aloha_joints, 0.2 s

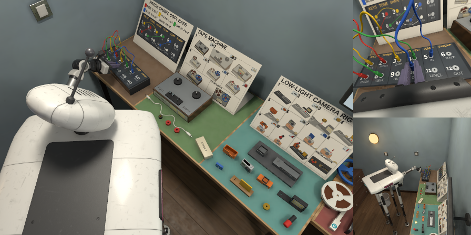R joints -65 72 71 96 81 57 28, 864 48 109, 56 -65 -52, -76 -65 0, 11. Torso joints 509. Base. Camera -247 -257 1129, 58 -2 -82, -5 -100 -1
[-1.143, 1.264, 1.235, 1.671, 1.414, 0.989, 0.492, 0.10, 0.509, 0.000, 0.000, 0.000]

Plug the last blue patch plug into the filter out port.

[-1.133, 1.263, 1.241, 1.664, 1.422, 0.982, 0.491, 0.00, 0.509, 0.000, 0.000, 0.000]
